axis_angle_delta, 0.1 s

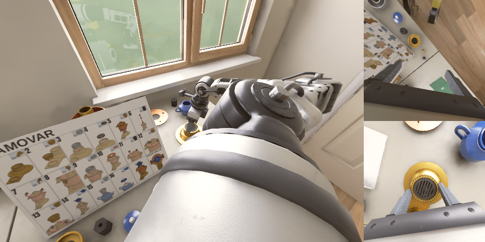R 220 -504 79, 20 1 -98, 5 -100 0, 68. L 390 103 320, 0 0 -100, 0 100 0, 110. Base. Head -66 43. Camera 74 -75 527, 30 -66 -69, -91 -41 0

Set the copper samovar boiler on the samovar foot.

right position: 0.7 0.4 2.7; rotation: 0.32 0.16 0.93 0.8
left position: 0.0 0.0 0.0
base: 0.0 0.0 0.0
